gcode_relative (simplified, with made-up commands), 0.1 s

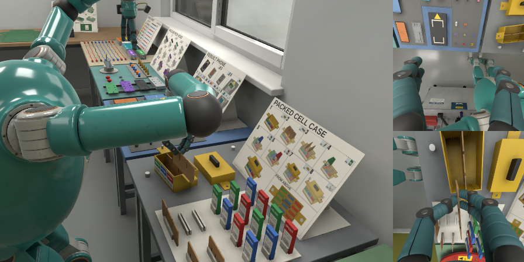R 427 -51 145, 2 0 -100, 99 10 2, 0, tips 0 -7 144, 12 6 147, -12 6 146. L 371 356 404, 0 0 -100, 0 -100 0, 126, tips 0 75 145, 12 -74 147, -12 -74 147. Base. Camera 114 -907 696, 35 81 -46, 92 -38 5

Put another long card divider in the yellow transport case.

T1 G91 G1 X5.5 Y21.9 Z0.3 A0.1 B-0.1 C0.4 S0.0
